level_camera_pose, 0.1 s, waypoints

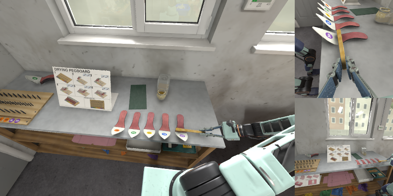R 359 730 345, -75 62 24, 11 -24 96, 13. Base. Head 6 49. Camera 759, 0 75 66, 100 0 0
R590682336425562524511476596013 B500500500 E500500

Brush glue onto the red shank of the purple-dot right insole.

R593682336424561525512476596009 B500501500 E499500
